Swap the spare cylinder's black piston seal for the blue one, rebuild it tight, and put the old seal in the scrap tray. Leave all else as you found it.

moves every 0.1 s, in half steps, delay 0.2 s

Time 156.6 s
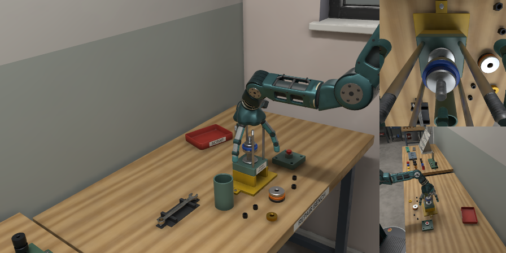C525 R539657536500600500533500406148t500416652i573542652m427542652e597592480

R500484500t500511500i493496500m507496500
R502464499t500513500i489494500m511494500
R502450499t500511500i490494500m510494500
R500444500t500507500i490494500m510494500
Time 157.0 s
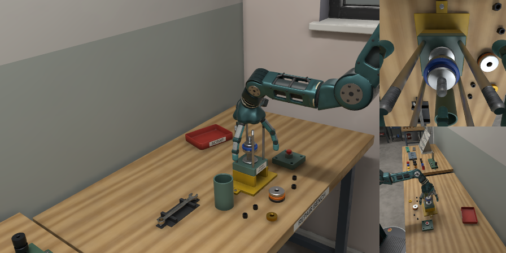C525 R539653536500600500533500406135t500425652i566538653m434538653e597592479

R498442501t500505500i490494500m510494500
R498440501t500504500i490494500m510494500
R500442500t500505500i490494500m510494500
R501442497t500507500i490494500m510494500
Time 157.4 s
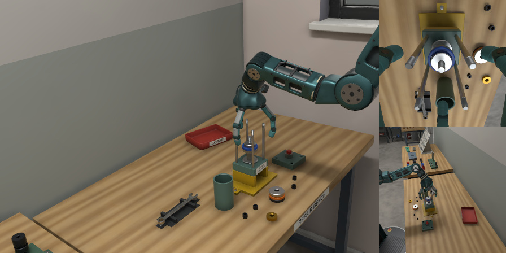C525 R539640536500600500533500406110t500434653i554531653m446531653e597592480

R512444480500508500500t500508500i491495500m509495500
R528446457500518500500t500509500i496498500m504498500
R543480434500522500500t500509500i497498500m504498500
R549520423499524498500t500509500i498499500
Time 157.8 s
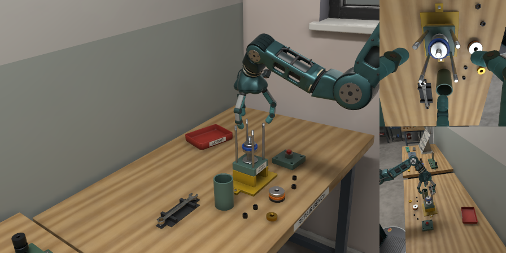C525 R542628531500600500527500404089t500443653i543525653m456525653e597592478

R548554425499526498500t500499500i496498500m504498500
R542576436499526498500t500504499i489494498m510494498
R531592453498526501500t500503500i499500500m500500499
R523600465498526501500t500509499i494497499m506497499
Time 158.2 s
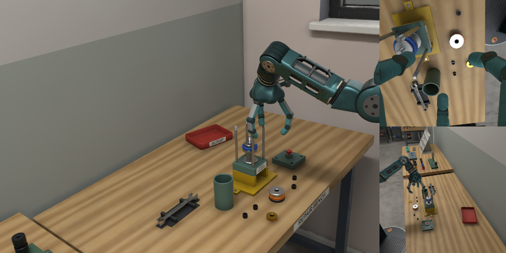C525 R552637515500600500509500400078t500448652i539523652m461523652e609597467

R516604474499524498500t500502501i505503501m495503501
R512604482500524500500
R506588489500522500500
R502566495500516500500t500499500
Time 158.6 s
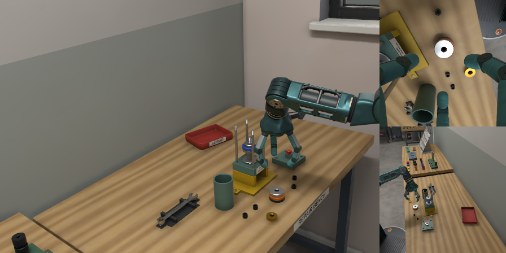C525 R555660509500600500490500401075t500453653i539523652m461523652e613598464

R499536498501508502500
R500512500
R502500499500500500500
hold
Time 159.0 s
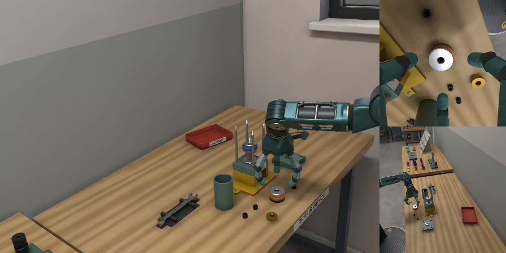C525 R556669508500600500482500402078t500452653i541524653m459524652e611598465

R500502500t500502500i498499500m501499500
R499518503t500505500i496497500m504497500
R500538504t500505500
R501546504t500505500i495497500m504497500
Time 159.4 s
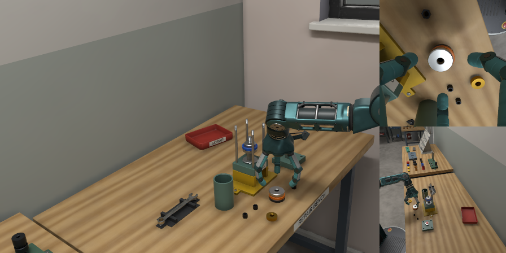C525 R556671509500600500482500402075t500454653i540523653m460523653e611598465

R501544502t500506500i495497500m504497500
R501536502t500506500i495497500m504497500
R500528500t500506500i495497500m504497500
R500518500t500506500i495497500m505497500
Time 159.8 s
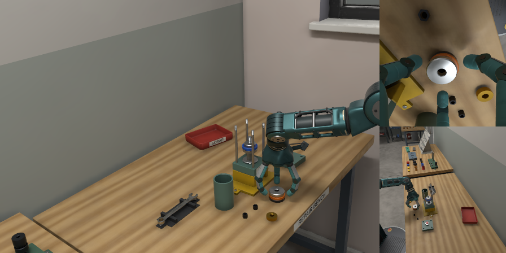C525 R556680509500600500482500402062t500461653i534520653m465520653e608597466

R500510500t500506500i495497500m505497500
Rt500506500i495497500m505497500
R500500500t500506500i495497500m505497500
Rt500506500i495497500m505497500
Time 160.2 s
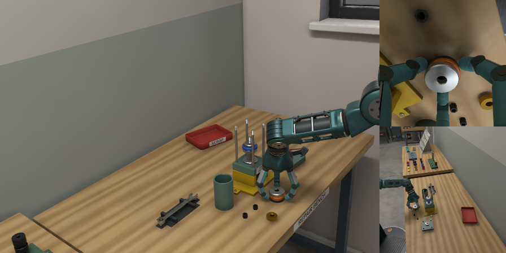C525 R556683509500600500482500402049t500469653i528516653m471517653e607597467

Rt500503499i496498499m503498499
Rt500506497i491495496m508495497
Rt500510495i486492493m514492494
Rt500512496i485492494m515492494
Rt500511496
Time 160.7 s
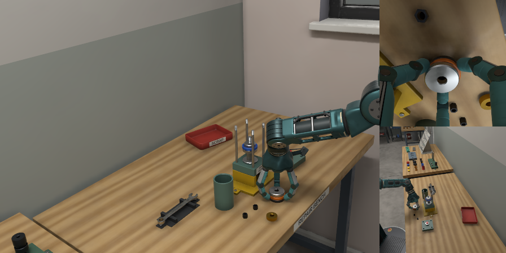C525 R556683509500600500482500402045t500471653i527515653m472516653e607597467

hold
hold
R500482500
R500460500
R500438500
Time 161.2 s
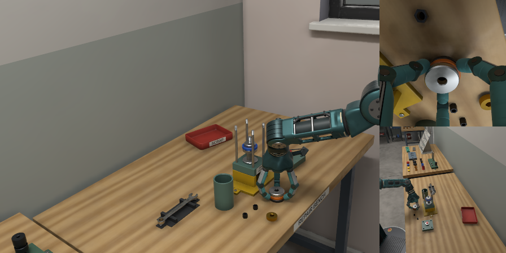C525 R556682509500600500482500402044t500471652i526515652m472516652e607597466

R499420503
R496408506
R495406509
R493406514
